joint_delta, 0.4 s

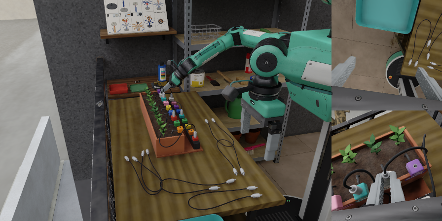R joints 88 81 -107 102 44 -40 62, 631 -567 962, 68 -18 -71, -25 -97 0, 12. L joints 120 58 -106 95 -74 98 -144, 581 380 1201, 0 0 -100, 0 -100 0, 110. Torso joints 684. Base. Camera 902 882 1569, -17 -88 -45, -98 20 -2

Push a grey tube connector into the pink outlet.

R501501501500503499498518 L499500500499500499500500 B500500500
